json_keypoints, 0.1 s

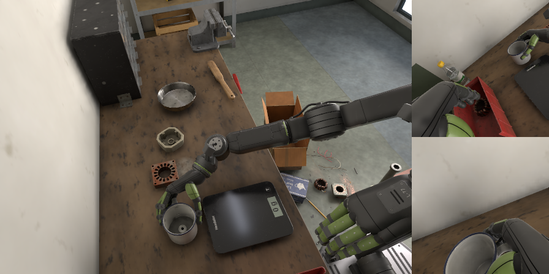R 728 -217 908, 23 88 -43, 97 -26 -1, 82, tips 15 -2 124, 21 94 126, 4 96 125, -12 96 122, -28 97 106. L 424 -28 1120, 0 0 -100, -100 0 0, 96, tips 15 12 123, 21 -106 124, 4 -106 125, -13 -107 122, -28 -104 102. Camera 690 106 1610, -10 -63 -77, -97 24 -7
{"right": {"points": [700.8, -322.5, 958.9, 678.6, -204.4, 908.4, 777.1, -230.4, 907.0], "thumb": [15.1, -1.8, 124.4], "index": [21.0, 94.2, 125.6], "middle": [4.0, 95.8, 125.3], "ring": [-12.5, 95.9, 121.7], "little": [-28.3, 97.0, 106.2]}, "left": {"points": [423.8, -28.2, 1240.4, 365.9, -28.6, 1120.4, 481.9, -28.4, 1120.5], "thumb": [15.0, 11.9, 123.1], "index": [21.1, -105.6, 124.2], "middle": [4.0, -106.2, 125.3], "ring": [-12.6, -106.9, 121.5], "little": [-28.1, -104.4, 102.2]}}

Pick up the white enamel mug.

{"right": {"points": [700.6, -322.7, 958.7, 681.7, -205.4, 908.2, 773.4, -229.6, 906.9], "thumb": [15.1, 0.2, 124.4], "index": [21.0, 95.2, 125.6], "middle": [4.0, 94.8, 125.3], "ring": [-12.5, 90.9, 121.7], "little": [-27.3, 92.0, 108.2]}}
